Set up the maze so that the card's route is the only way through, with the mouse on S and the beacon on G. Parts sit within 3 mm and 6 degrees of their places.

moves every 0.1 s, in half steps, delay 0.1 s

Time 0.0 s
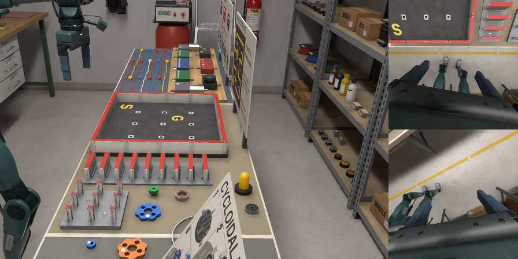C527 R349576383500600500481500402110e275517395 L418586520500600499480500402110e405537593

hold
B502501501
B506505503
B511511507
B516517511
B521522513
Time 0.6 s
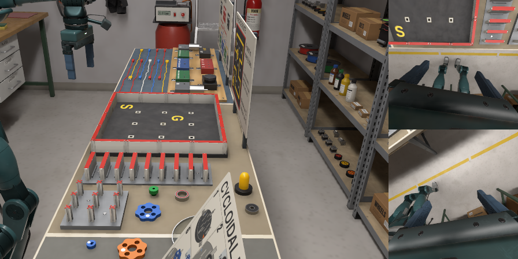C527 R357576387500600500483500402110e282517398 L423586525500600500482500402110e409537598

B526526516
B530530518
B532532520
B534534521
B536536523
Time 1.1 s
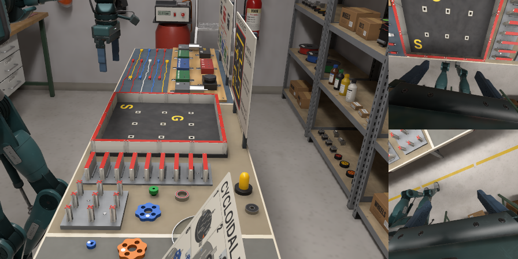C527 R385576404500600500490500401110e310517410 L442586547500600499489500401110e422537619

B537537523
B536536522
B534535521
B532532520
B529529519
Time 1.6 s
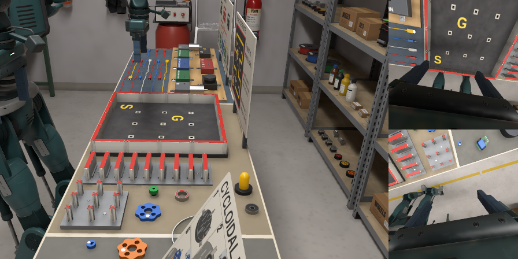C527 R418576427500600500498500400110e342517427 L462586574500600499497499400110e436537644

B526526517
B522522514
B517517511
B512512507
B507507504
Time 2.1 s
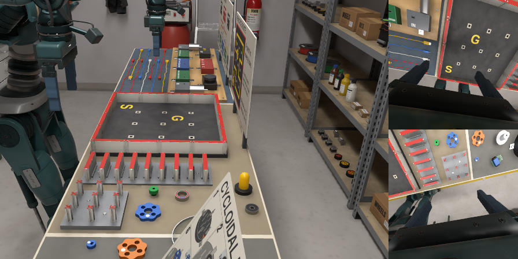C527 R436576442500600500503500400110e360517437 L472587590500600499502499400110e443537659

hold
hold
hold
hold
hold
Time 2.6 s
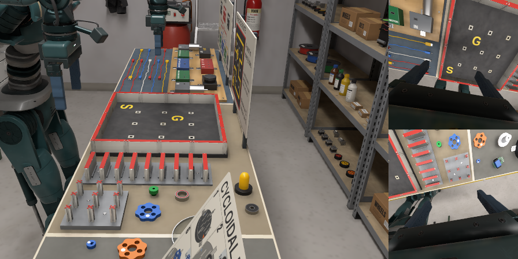C527 R436576442500600500503500400110e361517438 L472586591500600500502500400110e443537660

hold
R500506500e500506500 L500506500e500506500
R500518500e500518500 L500518500e500518500
R500532500e500532500 L500532500e500532500
R500544500e500540500 L500544500e500542500
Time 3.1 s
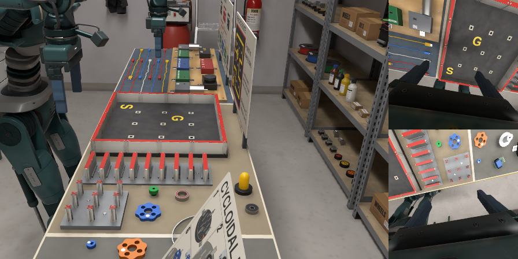C527 R436580442500600500503500400110e361521438 L473590591500600500502500400110e443541660

R500554500e500544500 L500554500e500548500
R500550500e500544500 L500550500e500546500
R500546500e500544500 L500546500e500544500
R500542500e500544500 L500542500e500544500
R500542500e500542500 L500542500e500544500
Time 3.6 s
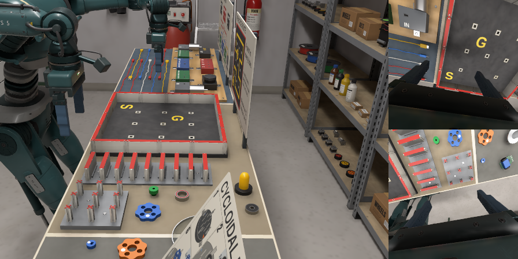C527 R436593442500600500503500400110e361533438 L473604591500600500502500400110e443554660

R500540500e500542500 L500542500e500542500
R500540500e500542500 L500540500e500540500
R500542500e500542500 L500542500e500542500
R500540500e500542500 L500540500e500542500
R500538500e500542500 L500538500e500540500
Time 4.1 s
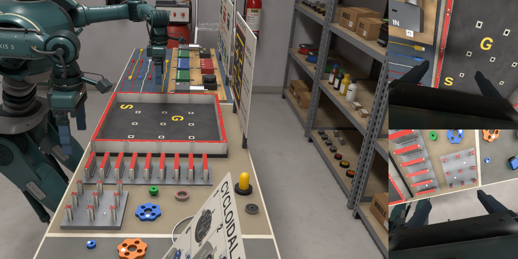C527 R436605442500600500503500400110e361545438 L473615591500600500502500400110e443565660

R500530500e500542500 L500530500e500536500
R500518500e500528500 L500518500e500524500
hold
hold
L500500500
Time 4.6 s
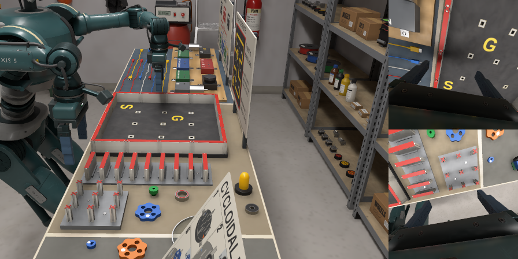C527 R436609442500600500503500400110e361551438 L473619591500600499502499400110e443570660

hold
hold
E493500
E473501
E447502
E430502
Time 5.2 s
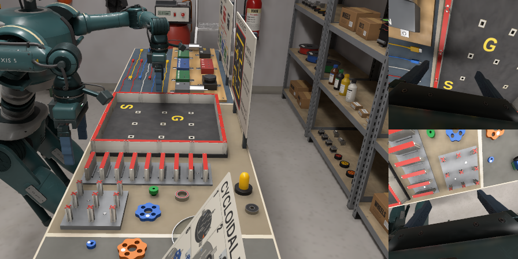C527 R436609442500600500503500400110e361551438 L473620591500600500502500400110e443570660

E435502
E458501
hold
hold
hold
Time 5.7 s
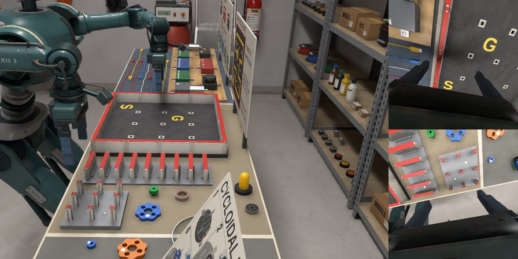C527 R436609442500600500503500400110e361551438 L473620591500600500502500400110e443570660

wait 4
R502500499
R505500496499500496500
R510502492497502493500
R515502490496502489500
R521502488495502487500
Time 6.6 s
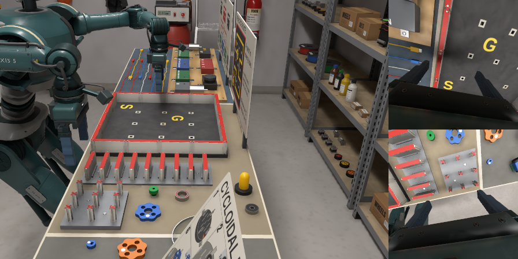C527 R438609441504600499502498400110e360551438 L473620591500600500502500400110e443570660

R524502485494504483500
R528500479492504479500
R532498477491504476500
R536496476492504473500
R538490475491502469500
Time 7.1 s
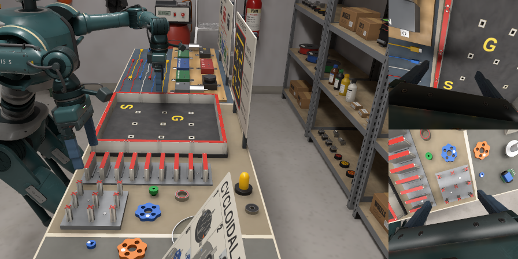C527 R446609436522597491498492400110e358551439 L473620591500600500502500400110e443570660

R541486472487502466500
R543482471489500464500
R545478471488500462500
R543470473488498462500
R541464478489494459500
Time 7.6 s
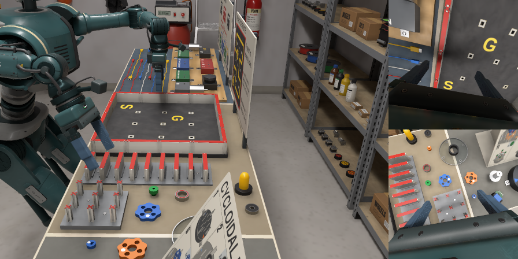C527 R457604428553583482493482402110e353552440 L473620591500600500502500400110e443570660

R538458482488492455500
R536454487487492454500e474500510
R532448494487488454500e476502509
R525442504487484454500e474506510
R519438512486480452500e476510509
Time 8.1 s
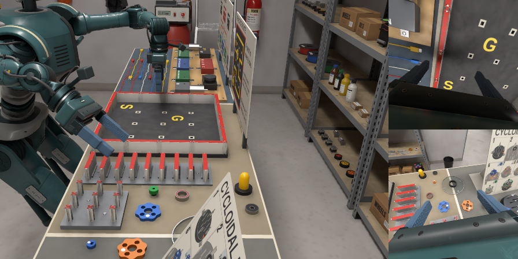C527 R467592425583552480493474404110e346553442 L473620591500600500502499400110e443571660

R512436521484476452500e476510509 L500500500
R504436533479470455500
R498436546471464455500
R492436559458458456500
R487440573439452457500e492512501
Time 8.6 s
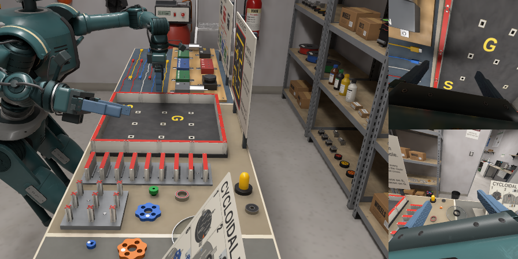C527 R469574434600509501505454411110e340556444 L473620591500600500502499400110e443571660

R481454582423450458500e499518496
R478476585411452461500e504520492
R477496581403454464500e509516490
R479514574397456464500e519506489
R478532562397458464500e521508488
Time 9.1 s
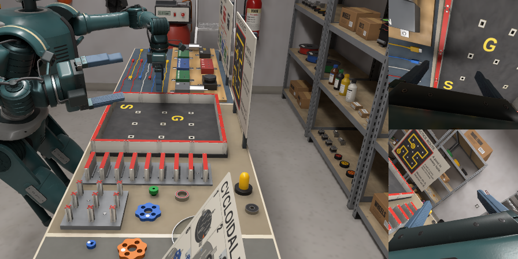C527 R463567456588494548506403478110e342560442 L473620591500600500502499400110e443570660

R477544547401458464500
R475554535403456464500
R474566522406454467500
R472570506412454471500e524508489
R471574492416452474500e524510489
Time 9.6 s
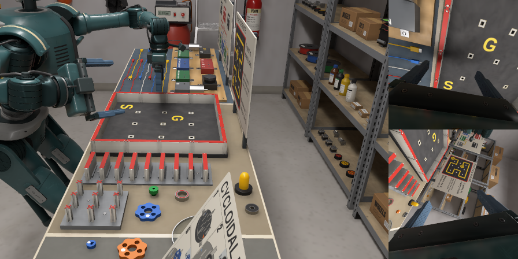C527 R456581466564527572465427558110e347562439 L473620591500600500502500400110e443571660

R473572478419450477500e522508490
R473570467425450481500e524504491
R473566457429452486500e521504492
R472562448433454491500e519506493
R474552441440456494500e519508493
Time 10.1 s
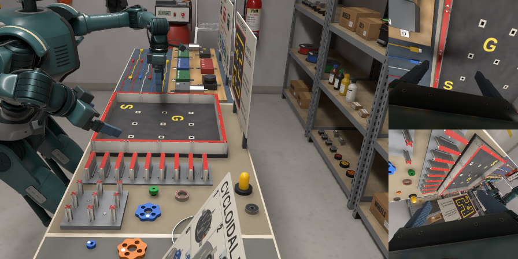C527 R448600458540568562425485564110e353564437 L473620591500600500502500400110e443571660

R476546436444456499500e519508493
R477536434449460502500e517508494
R477530434453464505500e513506495
R478522436458466507500e518500496
R480516441463470510500e518500496
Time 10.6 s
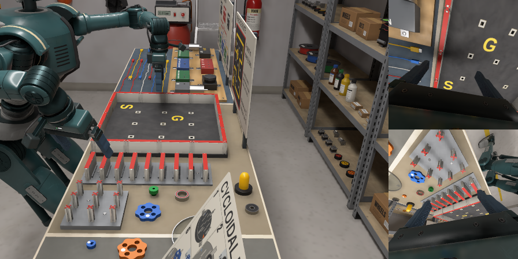C527 R442611440520592534405509531110e357565435 L473620591500600500502500400110e443571660

R482512445467474510500e509508497
R484506451471476509500
R486504456476480509500
R487502460478484510500
R487500466482486509500
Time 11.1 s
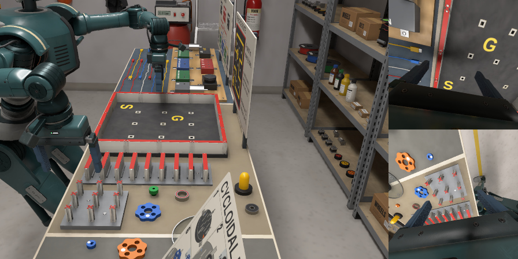C527 R437613426506599510400505505110e360566435 L473620591500600500502500400110e443571660

R490498474486490507500e506506498
R493498481489492506500
R495498487
R497500493496498501500
hold
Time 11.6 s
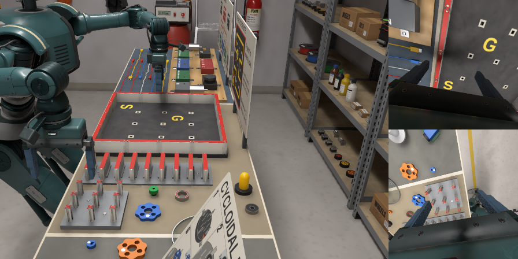C527 R435612420500600501400500497110e361566434 L473620591500600500502500400110e443570660

hold
R500514500500500500460 L497496520500496500500
R500532500500500500460 L492490541500492500500
R498546501500502500460 L489486562500488500500
R498554501500502500460 L487484575500484500500
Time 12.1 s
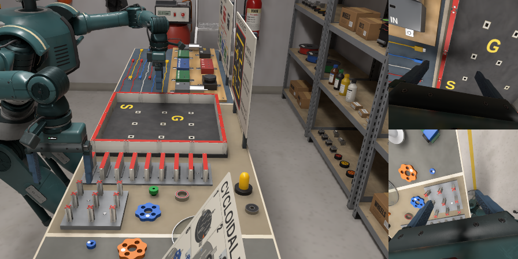C527 R435617420500600500400500497092e361566435 L471618597500600499506499400110e439570667

R498550501500500500460 L486482582500484500500
R498538501500500500460 L486482582500484500500
R500524500500500500460 L485484580501484502500
R500514500 L486484582501484502500
L486482582500484500500
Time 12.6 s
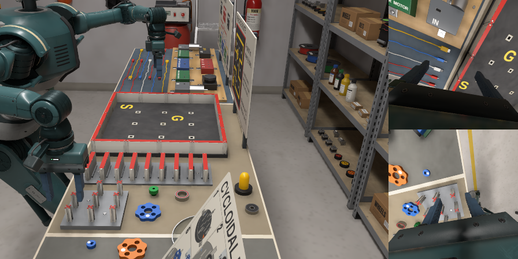C527 R435628420500600500400500497047e361566435 L467614619500600499522499402110e425570683

L485482580500484500500
L485482580503484501500
L487484575503484501500
L493490545500490500500
L497496516
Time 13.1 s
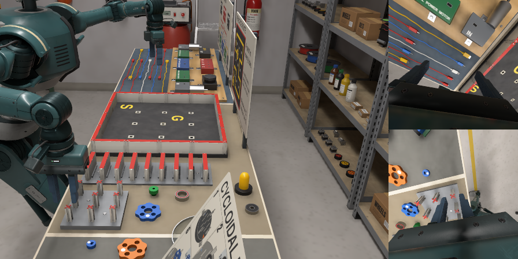C527 R434628420500600500400500497029e361566435 L464609640501600500536499407110e411570692

hold
hold
hold
R502514499 L494494536500494500500
R503528501 L488486571500486500500
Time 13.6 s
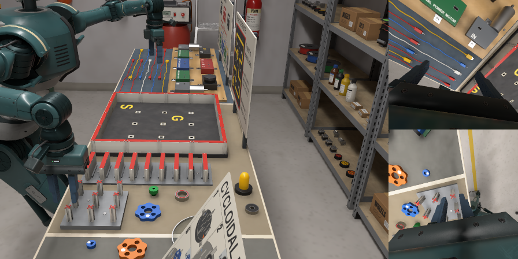C527 R435628420500600500400500498029e361566434 L463609642500600500537499407110e409570694

R501536504 L486482582500484500500
R501538502 L486482582500484500500
R500532500 L485482580500484500500
R500520500501500497471 L485482580503484501500
R500510500 L486484578503484501500
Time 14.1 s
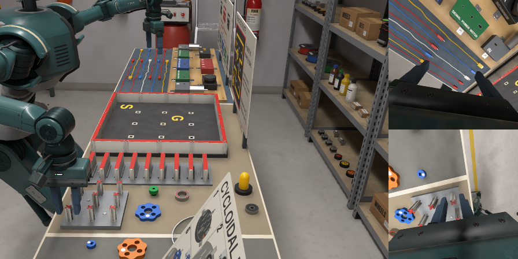C527 R435637420500600500400500497029e362566434 L459604664501600499550499414110e395571699

R499500498500500500500 L488486571500486500500
R500486500 L492488554500488500500
R500472500e492508501 L494492536
R500450500e490504502 L497496516502496499500
R500434506e490500502
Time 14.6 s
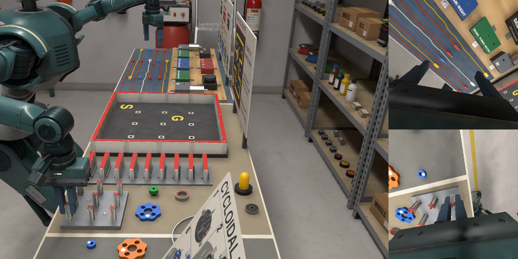C527 R435634420500600500400500497011e361567434 L457601679500600500559499419110e390571700

R504440528 L500500500500500500500
R509460554
R516480582
R517492598
R519498604 L500500500
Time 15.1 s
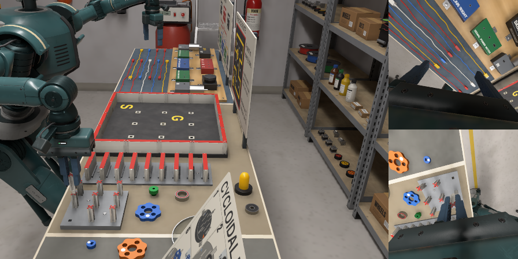C527 R437622434501600500400501497011e362566434 L457601679500600500559500420110e390571701

R518500606
R518502606
R518500606
R520500606
R520500606
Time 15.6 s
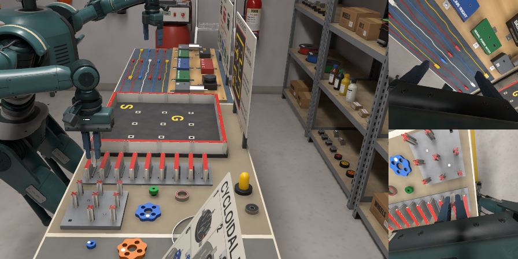C527 R442622463501600500400501497011e375571432 L457601679500600500559500420110e390571701

R519500604501500502500
R518502604
R518502604
R518500604
R519500604e607526541
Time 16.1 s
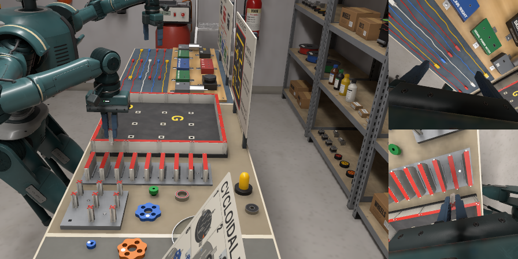C527 R448622492500600500400500497011e402580437 L457601679500600500559500420110e390571701

R519500604 Le497498499
R518502606
R516510601
R515526580
R511540558
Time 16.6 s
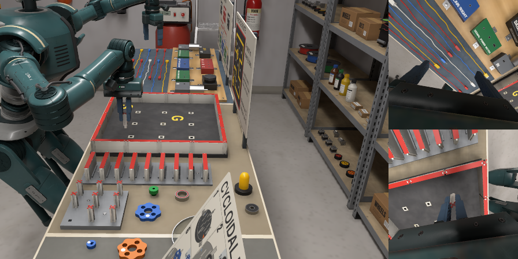C527 R453623520500600500400500497011e428586453 L457601679500600500559500420110e390571700

R507542530
R501536508
R500526500
R500514500
R500506500
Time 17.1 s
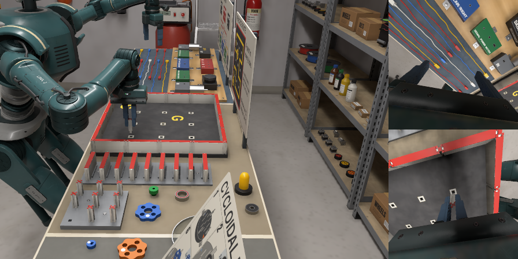C527 R454633526500600500400500497011e429590455 L457601679501600500559500420110e390571700

hold
hold
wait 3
R499504498
R499508498
R500510500
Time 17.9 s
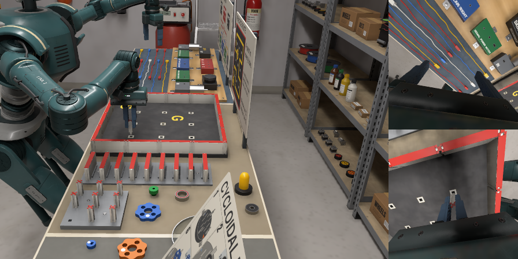C527 R454634526500600500400500497011e429591455 L457601679500600500559500420110e390571700

R500510500
R500510500
R500510500
R500510500
R500508500
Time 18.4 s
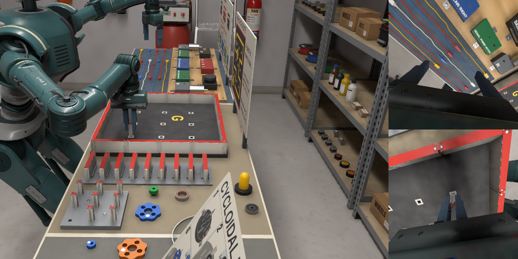C527 R454636526500600500400500497011e429592455 L457601679501600500559500420110e390571700

R500508500499500498500
R500506500
hold
hold
R500500500500500500518
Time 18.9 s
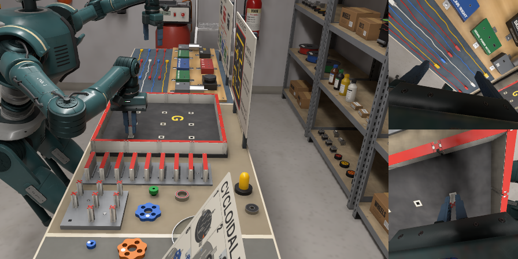C527 R454638526501600500400501497011e428592455 L457601679501600500559500420110e390571700

hold
hold
hold
R500496500
R500480500
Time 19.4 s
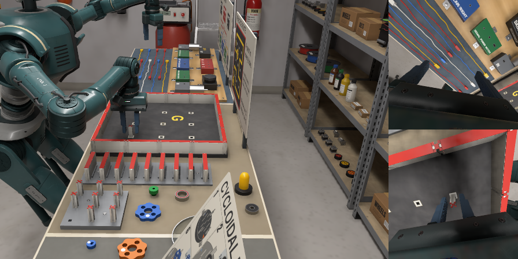C527 R454638526501600500400501497029e428592455 L457601679500600500559500420110e390571700

R499460498
R499452492
R499454479
R498466448
R495482419
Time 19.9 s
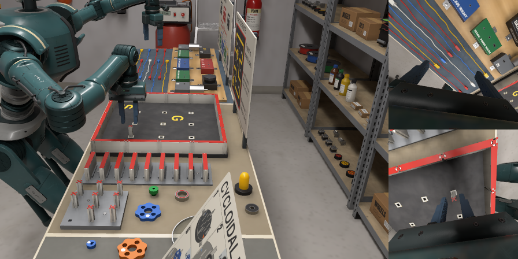C527 R453627520501600500400501497029e426587451 L457601679500600500559499420110e390571700

R493494402
R494498398
R493500396
R496500397
R495500395
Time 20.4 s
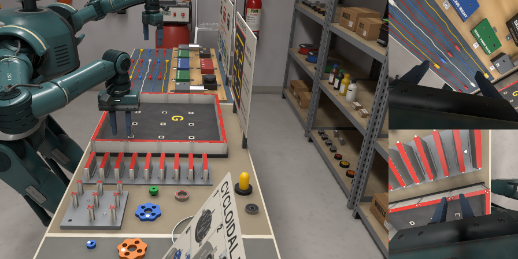C527 R452626492501600500400501497029e401581436 L457601679501600500559499420110e390571701

R494500398500500500500
R493500396
R495500395
R494500398
R494500398
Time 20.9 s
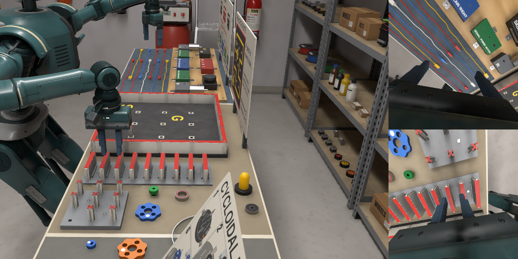C527 R450626464501600501400501497029e381573432 L457601679501600500559499420110e390571701

R493500396
R495500395
R494500398e477494500
R495500400e487500500
R495502406e494500500
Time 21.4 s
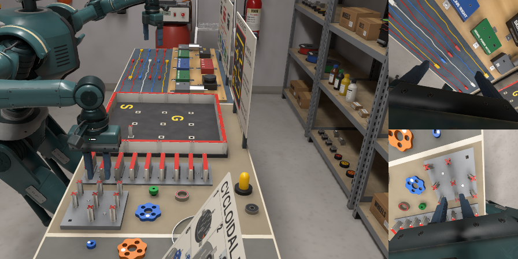C527 R448626435500600501400500497029e372570433 L457601679500600500559499420110e390571700

R496506420
R497512441
R499516462
R499514481
R500510494
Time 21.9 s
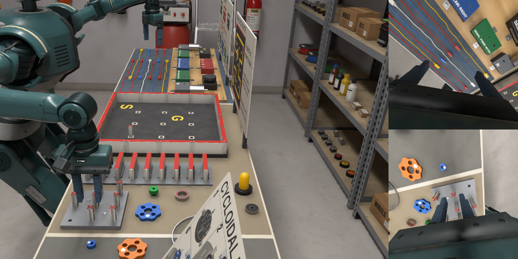C527 R447629420500600501400500497029e373570433 L457601679501600500559500420110e390571700

hold
R501502502
hold
hold
hold
R501510502
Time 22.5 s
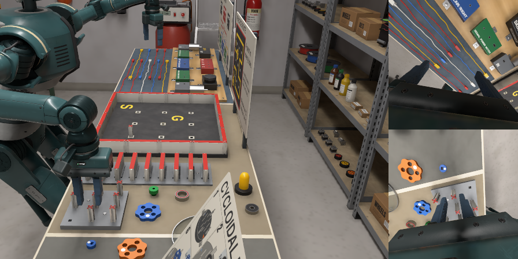C527 R447630420500600500400500497029e373570433 L457601679500600500559500420110e390571700

R501522502
R500530500
R500530500
R500526500
R500520500
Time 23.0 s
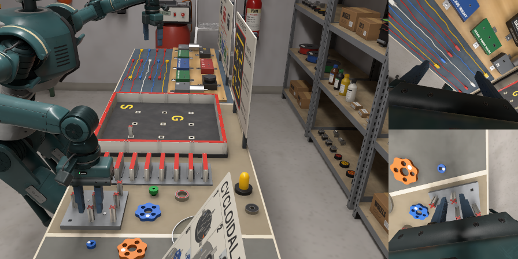C527 R447637421500600500400500497029e374570433 L457601679500600500559500420110e390571700

R500510500
hold
hold
R500500500500500500471
hold
hold
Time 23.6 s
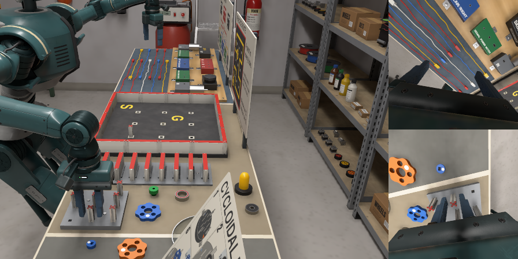C527 R447638421500600500400500497020e374571433 L457601679501600500559500420110e390571700

hold
hold
hold
R500492500
R500480500
R500458500
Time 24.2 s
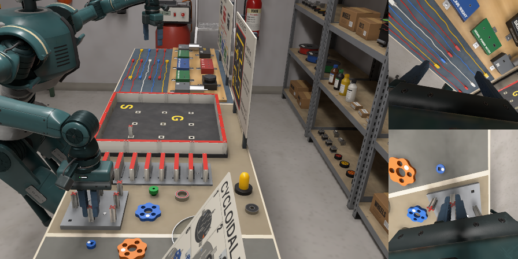C527 R447637421500600500400500497011e373570433 L457601679500600500559500420110e390571700

R501436502
R504434516
R512450543
R521470569
R527486590
